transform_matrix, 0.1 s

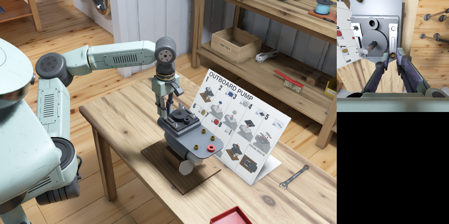R 674 95 261, 0 0 -100, -100 -1 0, 19. Base. Camera 112 -639 1008, 48 61 -63, 79 -61 0
matrix: 0.009 -1.000 -0.004 0.674 -1.000 -0.009 -0.002 0.095 0.002 0.004 -1.000 0.261; gripper: 0.019
base: 0.000 0.000 0.000

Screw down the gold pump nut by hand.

matrix: 0.493 -0.870 -0.002 0.675 -0.870 -0.493 -0.003 0.096 0.002 0.004 -1.000 0.261
